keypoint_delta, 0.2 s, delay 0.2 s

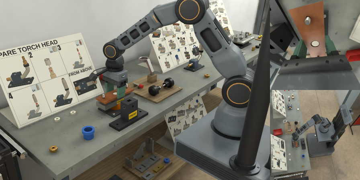R -79 536 1052, -1 100 0, -73 -1 68, 56. Base. Camera 616, 0 45 89, 100 -1 0

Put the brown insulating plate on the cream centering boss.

R500510500493500506507500493 B500500500
